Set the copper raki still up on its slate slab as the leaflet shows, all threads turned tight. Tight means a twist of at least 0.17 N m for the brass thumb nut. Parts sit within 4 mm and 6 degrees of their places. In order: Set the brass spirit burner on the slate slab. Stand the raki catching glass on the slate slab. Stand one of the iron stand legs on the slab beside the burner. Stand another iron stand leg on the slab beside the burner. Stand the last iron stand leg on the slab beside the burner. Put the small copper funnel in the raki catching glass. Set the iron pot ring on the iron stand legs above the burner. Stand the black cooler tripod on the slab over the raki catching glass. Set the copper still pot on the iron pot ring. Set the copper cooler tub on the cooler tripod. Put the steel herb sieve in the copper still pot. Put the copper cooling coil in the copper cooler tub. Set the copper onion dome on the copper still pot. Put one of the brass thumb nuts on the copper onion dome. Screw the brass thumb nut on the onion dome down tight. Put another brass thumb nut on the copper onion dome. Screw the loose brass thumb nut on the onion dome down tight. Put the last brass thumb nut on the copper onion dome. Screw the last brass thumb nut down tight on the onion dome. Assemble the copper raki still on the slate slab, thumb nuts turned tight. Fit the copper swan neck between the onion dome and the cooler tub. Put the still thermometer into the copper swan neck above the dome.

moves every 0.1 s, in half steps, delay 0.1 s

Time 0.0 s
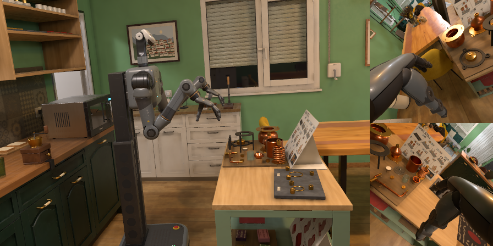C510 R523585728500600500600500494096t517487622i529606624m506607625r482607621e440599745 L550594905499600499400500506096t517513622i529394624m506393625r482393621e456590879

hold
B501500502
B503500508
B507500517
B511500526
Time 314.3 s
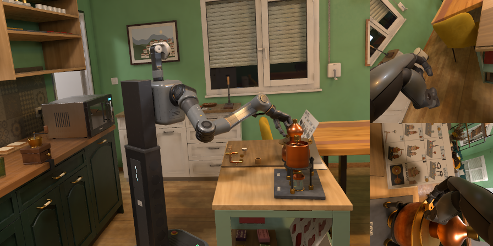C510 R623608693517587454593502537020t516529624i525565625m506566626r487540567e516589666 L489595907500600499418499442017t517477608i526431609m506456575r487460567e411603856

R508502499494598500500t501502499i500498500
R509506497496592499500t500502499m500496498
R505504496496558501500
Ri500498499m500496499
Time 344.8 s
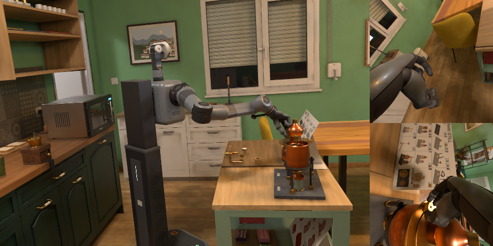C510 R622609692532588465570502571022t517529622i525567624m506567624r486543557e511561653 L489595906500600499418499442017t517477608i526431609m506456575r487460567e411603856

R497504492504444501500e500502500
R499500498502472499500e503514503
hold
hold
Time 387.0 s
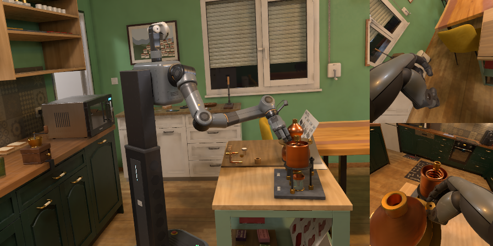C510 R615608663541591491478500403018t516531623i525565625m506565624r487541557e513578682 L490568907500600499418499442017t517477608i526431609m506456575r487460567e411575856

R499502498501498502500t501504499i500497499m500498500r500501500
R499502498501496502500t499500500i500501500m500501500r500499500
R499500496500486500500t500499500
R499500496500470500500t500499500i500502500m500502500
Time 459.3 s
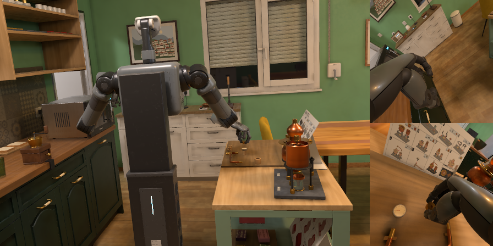C510 R580632771504600507588500452017t517530623i525563625m506564624r486542557e545579692 L384568797500600499477499403017t517477608i526431609m506456575r487460567e359575707

R569438443500472500500
R570444440500474500500e555476416
R561450446500478500500e546472428
R545464460500484500500
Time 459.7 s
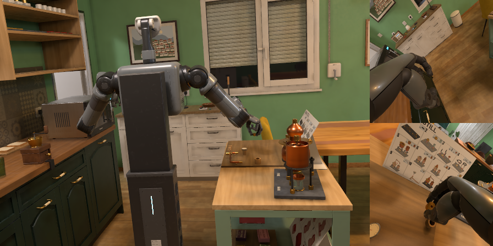C510 R595619758502600507595500470017t517530623i525563625m506564624r486542556e557575674 L384568797500600499477499403017t517477608i526431609m506456575r487460567e359575707

R535476472500488500500
R530480476500490500500
R535476468500488500500
R550464452500482500500
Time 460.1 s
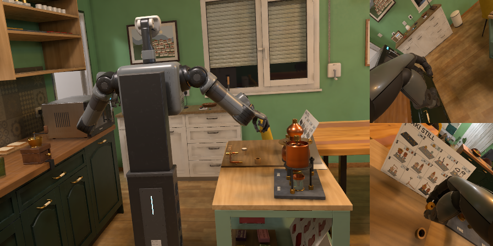C510 R602614752501600508598500479017t517530623i525563625m506564624r486542556e562571664 L384568797500600499477499403017t517477608i526431609m506456575r487460567e359575707

R562454437500478500500
R563448428500476500500e521454418
R562448424499474498500
R557446424499474498500
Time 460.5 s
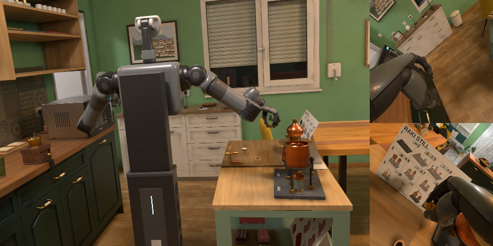C510 R615604738500600508600501496017t517530623i525563625m506564624r486542556e566564649 L384568797500600499477499403017t517477608i526431609m506456575r487460567e359575707

R555448422500474500500
R551448419500474500500
R548448416500474500500
R542448412500476500500
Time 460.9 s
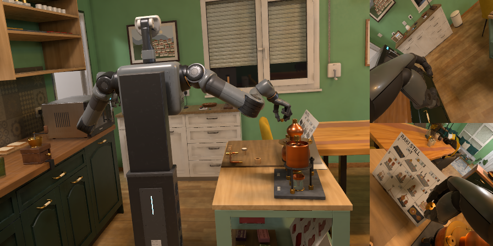C510 R627593721498600508599501516017t517530623i525563625m506564624r486542556e565556632 L384568797500600499477499403017t517477608i526431609m506456575r487460567e359575707

R539450415499476498500e478470440
R531458427499480498500
R522466443500484500500
R513478461498490501500
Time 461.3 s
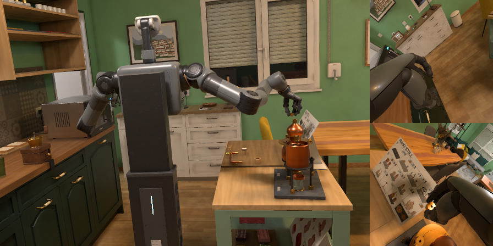C510 R634583704497600508595500532017t517530623i525563625m506564624r486542556e560550620 L384568796500600499477499403017t517477608i526431609m506456575r487460567e359575707

R513482465498490501500
R517476449500486500500
R523468428500478500500
R529466411500472500500t500512497r500501500
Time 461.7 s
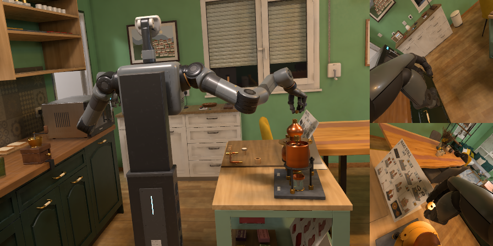C510 R638578694496600508591501541017t517530623i525563625m506564624r486542556e558548615 L384568797500600499477499403017t517477608i526431609m506456575r487460567e359575707

R531476405500468500500e482506485
R531500410500464500500e485516495
R525532429500464500500
R518568455498466501500
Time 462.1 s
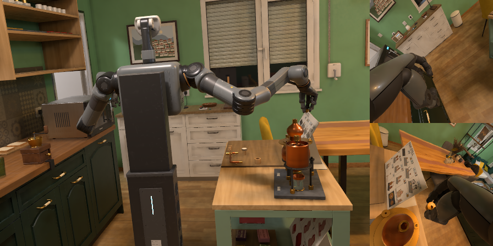C510 R644575675494600507578500562017t516530624i525563624m506565624r486543556e554548611 L384568796500600499477499403017t517477608i526431609m506456575r487460567e359575707

R510594479498468501500
R504606492499472498500
R499598498499478498500
R498578501500486500500
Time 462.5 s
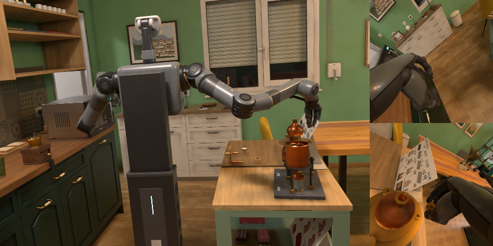C510 R645595670493600506563500578017t515530624i525563624m506565624r486543556e553552613 L384568797500600499477499403017t517477608i526431609m506456575r487460567e359575707

R499550503500492500500t503512496i500494498
R498524501
hold
hold
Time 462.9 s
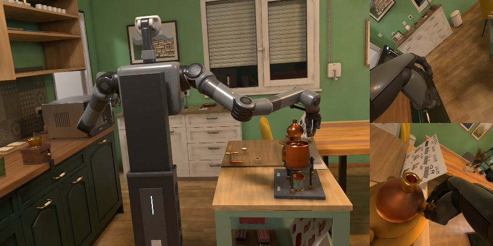C510 R645605670492600505558500581017t517530623i525563624m506565624r486543556e553556616 L384568797500600499477499403017t517477608i526431609m506456575r487460567e359575707

hold
hold
R499500498499500498500
R497502497499500496500
R495506498499500496500
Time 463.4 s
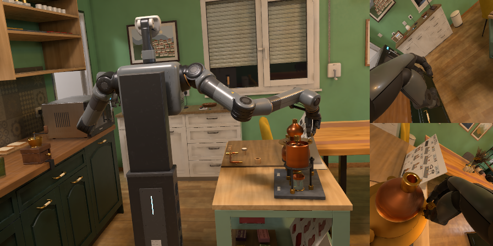C510 R645605670493600505558500581017t517530623i525563624m506565624r486543556e553556616 L384568797500600499477499403017t517477608i526431609m506456575r487460567e359575707

R497508497497500497500
R499510498
R500510500500500500500
R501510502
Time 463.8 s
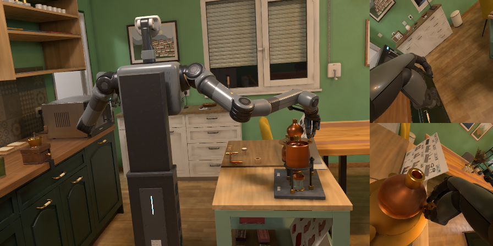C510 R644606670495600503558500581017t517530623i525563624m506565624r486543556e552557615 L384568797500600499477499403017t517477608i526431609m506456575r487460567e359575707

R500510500
R500508500
hold
Rt500512497
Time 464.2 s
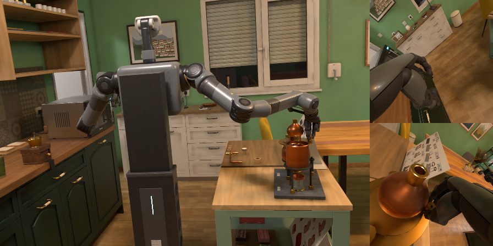C510 R644608670495600504558500581017t517530623i525563624m506564624r486543556e552557616 L384568797500600499477499403017t517477608i526431609m506456575r487460567e359575707

hold
hold
R504498499501508504500
R506496498505518509500t500511497i500495499
R508496497511530513500t500510498m500496498
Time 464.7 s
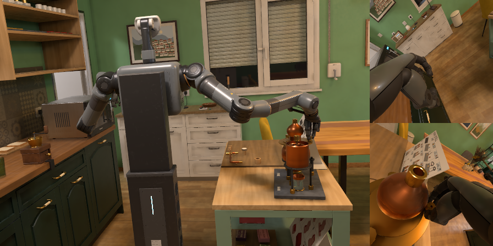C510 R644608670493600505561501579017t516530623i525563624m506564624r486543556e552557616 L384568797500600499477499403017t517477608i526431609m506456575r487460567e359575707

R507496495517542517500t501509498i500496499
R506496493524552519500t501508498m500497499
R506498493528556518500t501506499i500497500m500498500
R502498495529556515500t501505499i500498500m500499500r500499501
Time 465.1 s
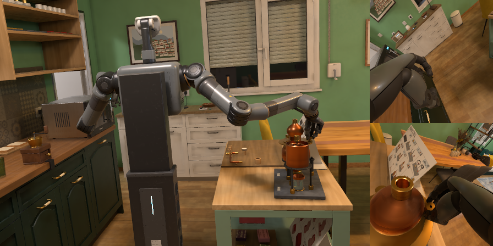C510 R645608670484596522583501555018t516529624i525563625m506563623r486543556e549560616 L384568797500600499477499403017t517477608i526431609m506456575r487460567e359575707

R501498496526552512500t501505499m500501500r500499502
R501500497515532507500t501504499i500499499r500499503
Rt502503499r500499504
R502498499502502499500r500499504
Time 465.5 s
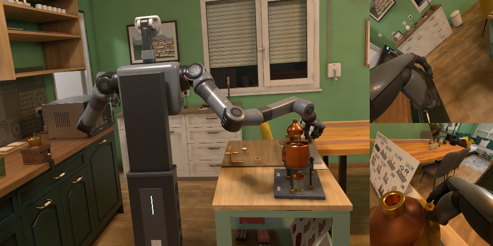C510 R645608669487591540596501529019t515528624i525563625m506564624r487542558e542566616 L384568797500600499477499403017t517477608i526431609m506456575r487460567e359575707

Rt502504499
R500500500t501505499m500499500
R500500500500498500500t500502500i500499500m500499500r500500499
R500500500498492501500t499500500i500501500m500501500
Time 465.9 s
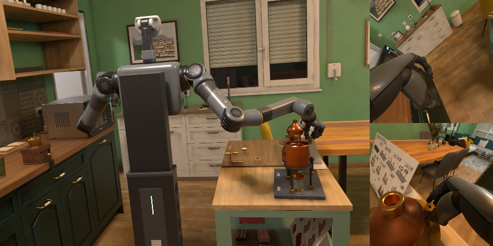C510 R645608669488590541596500528020t516528624i525563625m506564624r487541562e542567616 L384568797500600499477499403017t517477608i526431609m506456575r487460567e359575707

R501498502495478498500t500498500i500502500m500502500
R503496503492460496500t500498500i500502500m500503500
R504496505489438493500t500497500i500503500m500503500
R504496505488420491500m500501500
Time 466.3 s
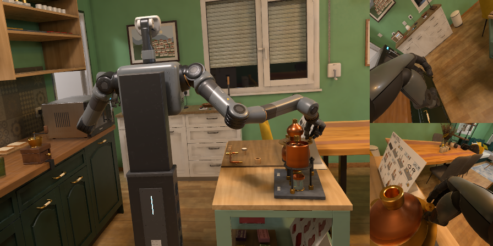C510 R645608670481592533587500549024t516525624i525565625m506566624r487541561e546563616 L384568797500600499477499403017t517477608i526431609m506456575r487460567e359575707

R502498506487414488500i500503500
R501498504488412485500t501500500m500501501r500500503
R500496500492412484500r500499504
R500494500496412482500t501501500r500499505
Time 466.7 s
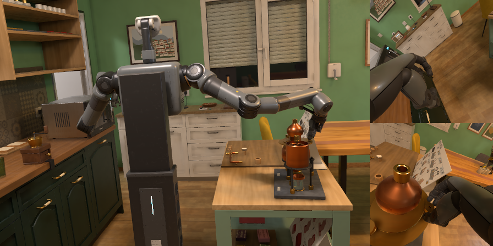C510 R645607670476596511541500591027t516524624i525569625m506567624r487541562e561555625 L384568797500600499477499403017t517477608i526431609m506456575r487460567e359575707

R496500501498412482500m500501500
R495506504498418484500
R497504503500448489500r500500501
R500500500
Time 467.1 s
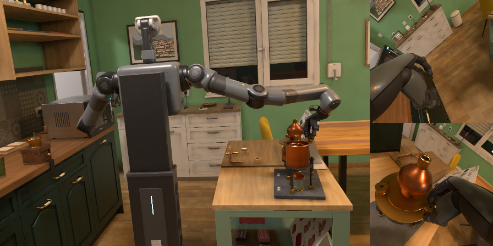C510 R645607670485599498482499598027t516525624i526569625m506568624r487540566e573547640 L384568797500600499477499403017t517477608i526431609m506456575r487460567e359575707

hold
hold
hold
hold
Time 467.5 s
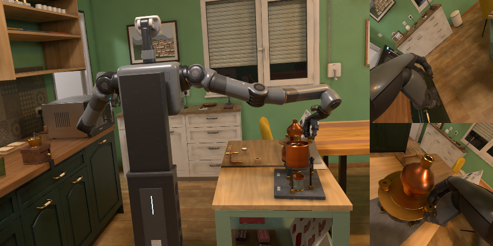C510 R645607669486599498479499598027t517525624i525569625m506568624r487540567e575546642 L384568796500600499477499403017t517477608i526431609m506456575r487460566e359575707

R499502503
hold
hold
R500500500
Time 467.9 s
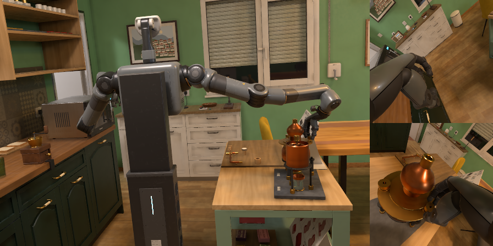C510 R645607670486599497479500598027t517525624i526569625m506568624r487540567e574546642 L384568797500600499477499403017t517477608i526431609m506456575r487460567e359575707

hold
hold
R500500500498502501500t500505500i500495500m500495500
R500500500499508503500t501511498i500495499m500496499r500500499
